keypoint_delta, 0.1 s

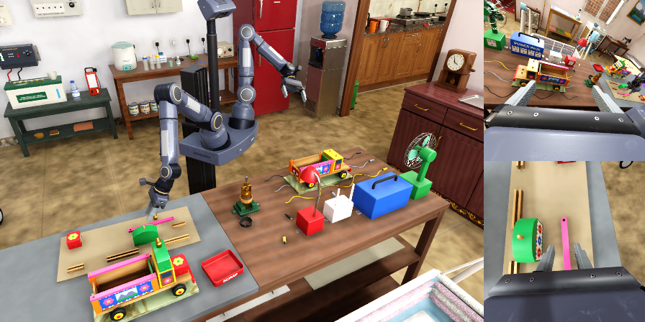R -402 922 1043, -48 85 -22, -42 0 91, 38. L 289 637 1674, 12 40 -91, -92 -31 -25, 110. Base. Camera 995, 0 53 85, 100 0 0

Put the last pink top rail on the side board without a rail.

R498503502499500499499500499 L500500500500500500500500500
